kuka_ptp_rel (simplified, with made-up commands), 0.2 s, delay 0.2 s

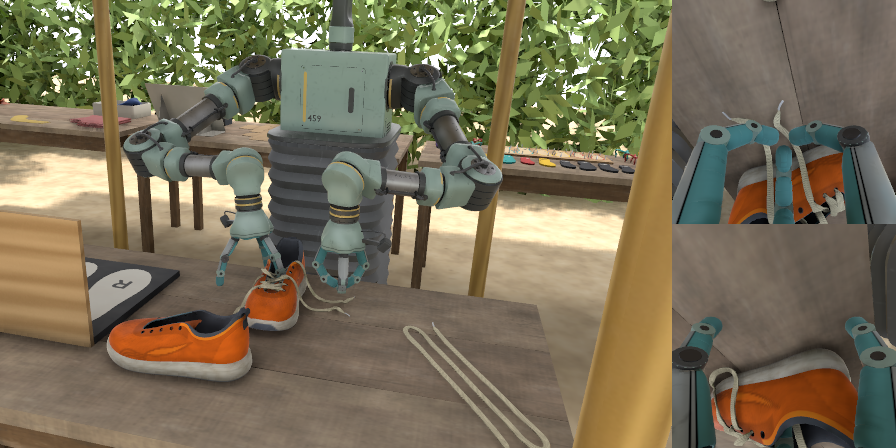R joints 58 33 -82 117 90 -102 -10, 406 -88 28, 7 14 -99, -55 83 8, 142, tips 0 -82 146, 71 41 146, -71 42 146. L joints 60 28 -72 101 105 -120 -57, 472 119 52, 0 0 -100, 96 26 -1, 14, tips 0 15 133, 13 -7 133, -12 -8 133. Torso joints 393. Base. Camera 1478 314 535, -93 -19 -32, -22 97 5

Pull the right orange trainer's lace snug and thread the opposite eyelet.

R: PTP_REL {A1 -0.15, A2 -0.13, A3 -0.03, A4 -0.15, A5 -0.20, A6 0.07, A7 -0.04}
R: SET_middle({middle_x -0.9, middle_y 0.0, middle_z 0.3})
L: PTP_REL {A1 -0.68, A2 -0.82, A3 0.42, A4 -0.29, A5 -0.92, A6 0.11, A7 -4.36}
L: GRIP(13.6)
